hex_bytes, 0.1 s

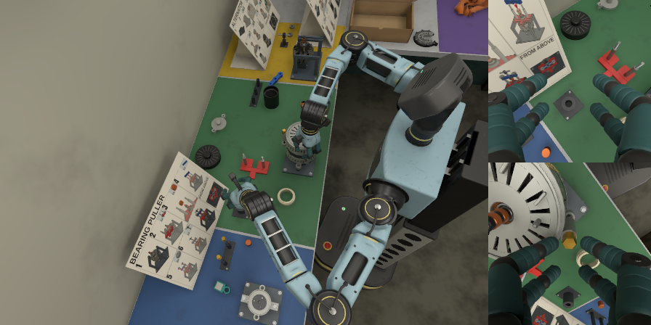R 107 1019 580, -7 100 -4, 55 0 -84, 22, tips 19 -19 131, 19 19 131, -19 18 130, -19 -18 131. L -145 962 409, -39 74 54, 81 0 58, 47, tips 19 32 131, 19 -32 131, -19 -32 131, -19 32 131. Base. Camera 1198, -11 88 47, 99 12 0

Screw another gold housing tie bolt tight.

80E82F7FB7C97FF55CCFC80080080080080080080080080080080080080080080080080080093B800800800800800800800800800800800800800800800
